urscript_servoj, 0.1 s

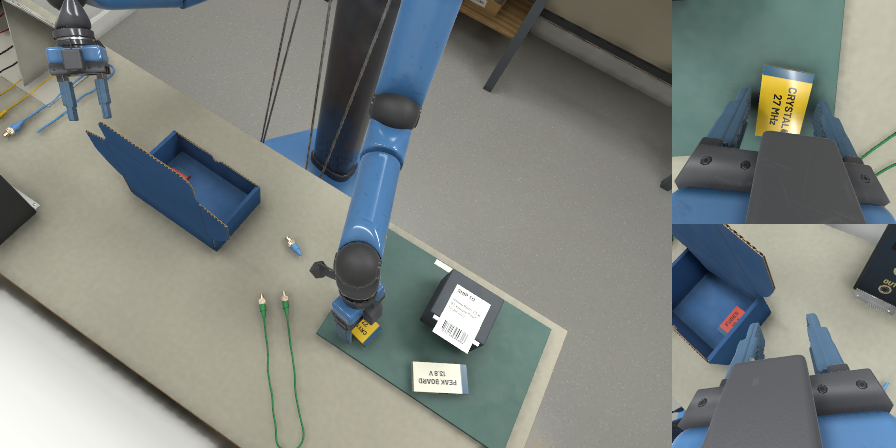R joints 19 3 102 48 -84 -65, 542 -201 970, 49 61 -62, 77 -64 -1, 50. L joints 25 12 81 -13 -86 59, 478 460 844, 3 26 -97, 99 -10 0, 72. Torso joints 757. Base. Camera 758 468 1754, -41 -18 -89, -62 77 13
servoj([0.3316, 0.0533, 1.7825, 0.8335, -1.4737, -1.1336]) # right
rq_move(118) # right
servoj([0.4439, 0.2174, 1.4222, -0.2243, -1.5008, 1.0239]) # left
rq_move(60) # left
set_torso([0.757])
set_base([0.000, 0.000, 0.0000])

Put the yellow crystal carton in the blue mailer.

servoj([0.4441, 0.2169, 1.4252, -0.2242, -1.5029, 1.0232]) # left
rq_move(81) # left
